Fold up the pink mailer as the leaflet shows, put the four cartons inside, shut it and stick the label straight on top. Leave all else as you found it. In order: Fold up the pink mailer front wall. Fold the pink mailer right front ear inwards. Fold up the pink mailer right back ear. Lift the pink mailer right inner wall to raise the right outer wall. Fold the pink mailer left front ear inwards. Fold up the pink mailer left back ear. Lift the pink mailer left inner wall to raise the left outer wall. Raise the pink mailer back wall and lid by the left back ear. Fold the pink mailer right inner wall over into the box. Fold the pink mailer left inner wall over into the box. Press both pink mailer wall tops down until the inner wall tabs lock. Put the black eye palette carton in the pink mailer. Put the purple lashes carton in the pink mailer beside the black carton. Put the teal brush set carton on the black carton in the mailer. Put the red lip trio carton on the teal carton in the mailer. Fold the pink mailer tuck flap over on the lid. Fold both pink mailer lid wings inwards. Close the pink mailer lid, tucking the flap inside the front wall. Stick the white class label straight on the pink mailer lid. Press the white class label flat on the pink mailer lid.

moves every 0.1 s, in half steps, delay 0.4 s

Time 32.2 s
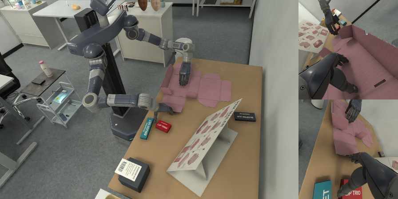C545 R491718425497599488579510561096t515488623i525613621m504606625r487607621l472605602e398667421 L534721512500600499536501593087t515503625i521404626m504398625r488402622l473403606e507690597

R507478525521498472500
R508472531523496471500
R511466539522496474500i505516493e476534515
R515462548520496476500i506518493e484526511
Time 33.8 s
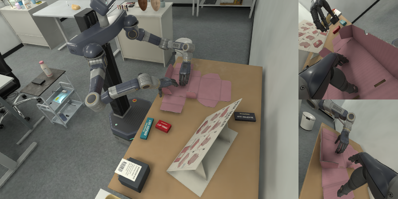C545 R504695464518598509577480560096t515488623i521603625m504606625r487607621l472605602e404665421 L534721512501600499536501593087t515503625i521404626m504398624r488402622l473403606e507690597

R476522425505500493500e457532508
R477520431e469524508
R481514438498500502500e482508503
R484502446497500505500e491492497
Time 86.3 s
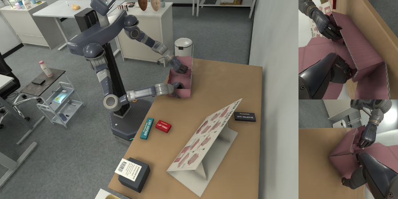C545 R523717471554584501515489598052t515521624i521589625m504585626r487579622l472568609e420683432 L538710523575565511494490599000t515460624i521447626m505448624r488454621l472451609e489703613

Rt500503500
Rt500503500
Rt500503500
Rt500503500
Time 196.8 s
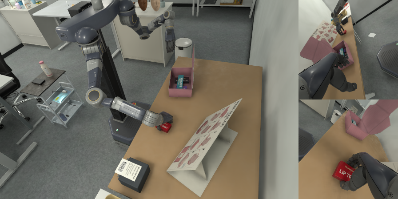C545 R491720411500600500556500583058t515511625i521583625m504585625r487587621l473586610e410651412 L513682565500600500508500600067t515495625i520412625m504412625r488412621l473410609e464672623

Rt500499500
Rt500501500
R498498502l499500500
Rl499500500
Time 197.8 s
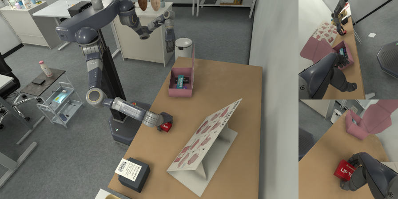C545 R492721411500600500556500583062t515508625i521585625m504585625r487587621l473584611e410651413 L513682565500600500508500600067t515495625i520412625m504412625r488412621l473410609e464672623

Rt500504500i500495500m500495500r500495500l499504498
Rt500504500i500495500m500495500r500495500l499503498
Rt500499500i500495500m501500500r500495500l499503498
Rt500505500i500499500m501500500r500495500l499496498
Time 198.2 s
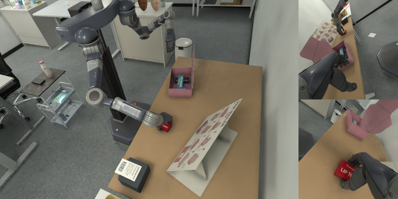C545 R492721411500600500556500583055t515511625i521581625m504581625r487582621l474582611e410651413 L513682565500600500508500600067t515495625i520412625m504412625r488412621l473410609e464672623

Rt500511499i500497500m500499500r500499500l499493498
Rt501517498i500495499m500496499r500499500l499494498
hold
Rt500516498i500491499m500494499r501498500
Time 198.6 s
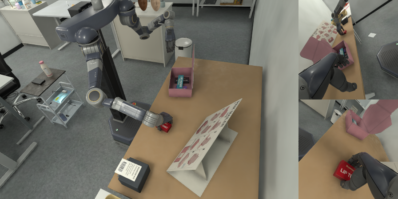C545 R492721411500600500556500583052t515511625i521577625m504578625r487577621l474582611e410651413 L513682565500600500508500600067t515495625i520412625m504412625r488412621l473410609e464672623

Rt499515498
Rl500499500
R500492502m500495499
R501462508500498500500
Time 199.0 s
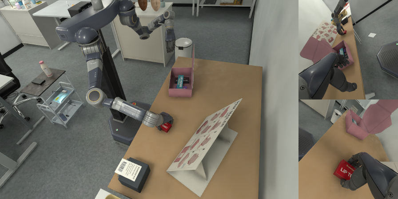C545 R492721411500600500556500583049t516514625i521578625m504578625r487577622l473576609e410651413 L513682565500600500508500600067t515495625i520412625m504412625r488412621l473410609e464672623

R504428518500496500500
R510416535498494500500e496464482
R516418554500490500500e506464485
R518420566500486502500e517464488
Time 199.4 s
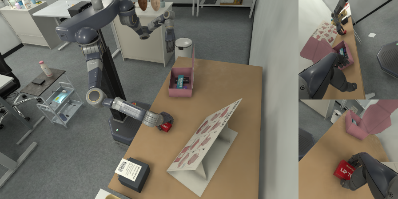C545 R492720412500600500556500583049t516514625i521577626m504577625r488577622l473576609e410651413 L513682565500600500508500600067t515495625i520412625m504412625r488412621l473410609e464672623

R522424572500486500500e525468491
R525436576500486500500e532474496
R527450579502488500500e538480502
R532474587502488500500e547492509
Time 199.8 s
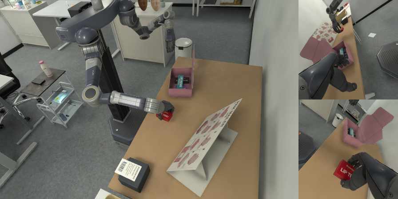C545 R495702421500600500551500586049t516514625i521577626m504577625r488577622l473576609e409645410 L513682565500600500508500600067t515495625i520412625m504412625r488412621l473410609e464672623

R535498593500488500500t498516498l501499500e556500514
R537510596500488500500e561506519
R540512598500488500500e563506525
R540514598500490498500e566506531
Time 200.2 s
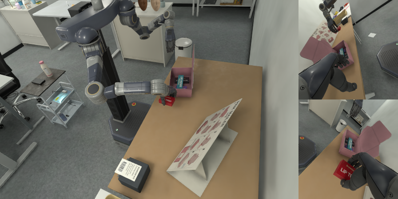C545 R501689438500600500542500591049t516514625i521577626m504577625r488577622l473576609e415638408 L513682565500600500508500600067t515495625i520412625m504412625r488412621l473410609e464672623

R539514596500490498500e566504535
R537512596502488500500e571506542
R539512596502488500500e570506548
R539514596500488498500e569504554
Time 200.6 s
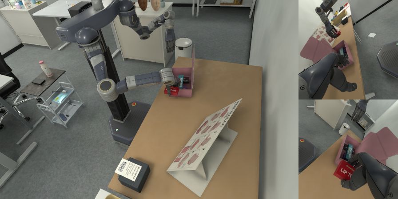C545 R510692459499600500533501594049t515514625i521577626m504577625r488577622l473576609e429639413 L513682565500600500508500600067t515495625i520412625m504412625r488412621l473410609e464672623

R539514596500490498500e567502561
R537512596500490498500e566502567
R534510589500490498500e558502568
R520506554e535500544
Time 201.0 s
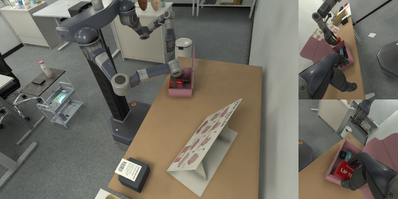C545 R519695481499600500525500597049t515514625i521577626m504577625r488577622l473576609e444640422 L513682565500600500508500600067t515495625i520412625m504412625r488412621l473410609e464672623

R506500515502498500500
hold
R496498496
R496498498500500498500
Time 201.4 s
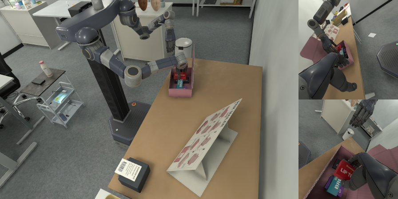C545 R527698501499600500517501598049t515514625i521577626m504577625r488577622l473576609e458640436 L513682565500600500508500600067t515495625i520412625m504412625r488412621l473410609e464672623

hold
R496508500
R496524500
R494538499
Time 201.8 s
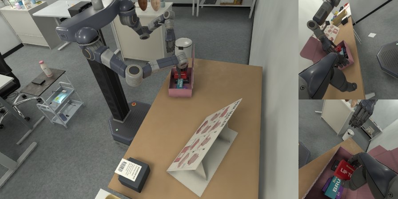C545 R528698501500600500517500599049t515514625i521577626m504577625r488577622l473576609e460640438 L513682565500600500508500600067t515495625i520412625m504412625r488412621l473410609e464672623

R496544498
R496542500
R496534500t500516498r499497499
R496520500
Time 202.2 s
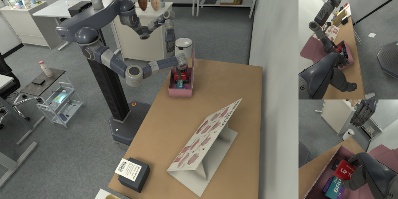C545 R527702501500600500517500599049t515514625i521577626m504577625r488577622l473576609e459642438 L513682565500600500508500600067t515495625i520412625m504412625r488412621l473410609e464672623

R498506498
hold
hold
hold
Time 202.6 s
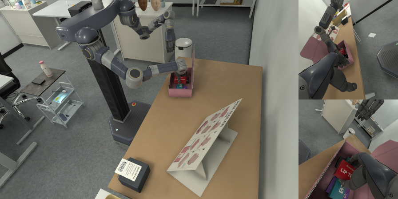C545 R527711501500600500517500599049t515514625i521577626m504577625r487577621l473576609e458647440 L513682565500600500508500600067t515495625i520412625m504412625r488412621l473410609e464672623

hold
Rt500508499i500496499m500498499r500499500
Rt499500500i500499500m500499500r500499500l500500501
Rt500499500i500502500m500502500r500502500l500502500
Rt500498500i500503500m500503500r500503500l500503500
Rt500497500i500504500m500504500r500504500l500504499
Rt500493500i500508500m500508500r500509500l500510500
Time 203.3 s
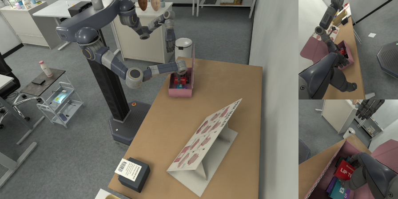C545 R527711501500600500517500599049t515513625i521577625m504577625r487577621l473576609e458647441 L513682565500600500508500600067t515495625i520412625m504412625r488412621l473410609e464672623

Rt500495500m500507500l500507500
Rr501506500
Rt500500499l500501500
Rt500501500
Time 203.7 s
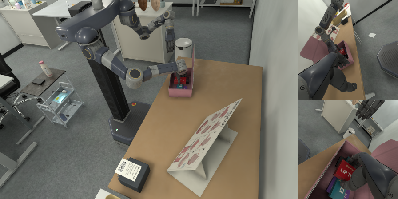C545 R527711501500600500517500599057t515509625i521581625m504581625r487580621l473580609e458647441 L513682565500600500508500600067t515495625i520412625m504412625r488412621l473410609e464672623

hold
Rl500502500
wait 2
R498464498t500494500i500506500m500506500r500505500l499505498e505478489
R496430496502502500500e501466478
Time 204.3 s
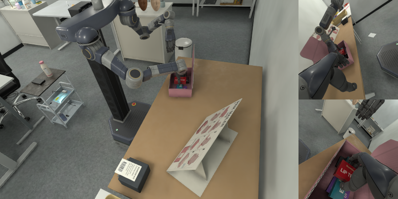C545 R527711501500600500517500599066t515506625i521587625m504587625r488588621l473588609e458647441 L513682565500600500508500600067t515495625i520412625m504412625r488412621l473410609e464672623

R491422489508508499500r500504500e486474465
R484432482516512498500e471490457
R479440472522518497500
R476446469524522497500
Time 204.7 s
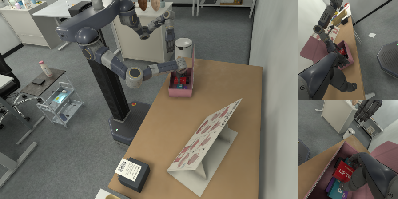C545 R527706501500600500517500599072t515503625i521591626m504590625r487591622l473591609e459645440 L513682565500600500508500600067t515495625i520412625m504412625r488412621l473410609e464672623

R476448467526524497500
R474450467526524497500
R474450467526524497500e436520465
R474450469526522497500e436520471
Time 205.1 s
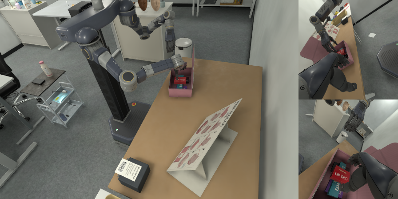C545 R524691497503599513528487595077t515501625i521593626m504593625r487593622l473591608e452642430 L513682565500600500508500600067t515495625i520412625m504412625r488412621l473410609e464672623

R474450469526522497500e437524479
R474450469528524497500e436526483
R474450469528524497500
R474452469526522497500
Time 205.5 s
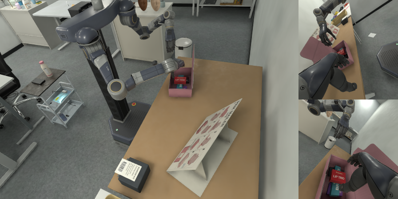C545 R519680490509595531544468584077t515501625i521593625m504593625r487593622l473591608e438647420 L513682565500600500508500600067t515495625i520412625m504412625r488412621l473410609e464672623

R474452469526522497500
R474452469526522497500
R474450469526524495500e440522505
R472450469525524493500e440520507
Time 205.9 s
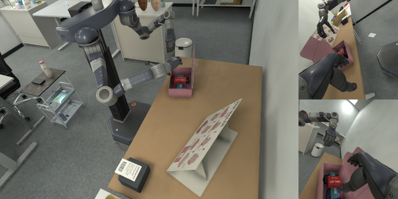C545 R514669484519586547557451566077t515501625i521593625m504593625r487593622l473591608e422653416 L513682565500600500508500600067t515495625i520412625m504412625r488412621l473410609e464672623

R470450469523522489500e442528517
R473452473519520488500
R484470484511512493500
R493490495
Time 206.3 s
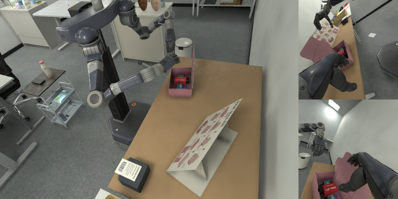C545 R509657477531575559565438544077t515501625i521593625m504593625r487593622l473591608e408659417 L513682565500600500508500600067t515495625i520412625m504412625r488412621l473410609e464672623

R498498500502500500500
hold
hold
hold
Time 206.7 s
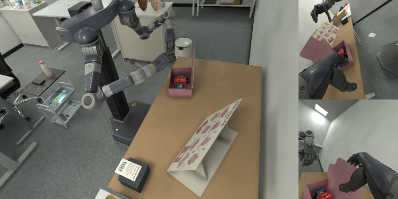C545 R505649473543565562565429529077t515501625i521593625m504593625r487593622l473591608e398664420 L513682565500600500508500600067t515495625i520412625m504412625r488412621l473410609e464672623

hold
hold
R498502500
hold
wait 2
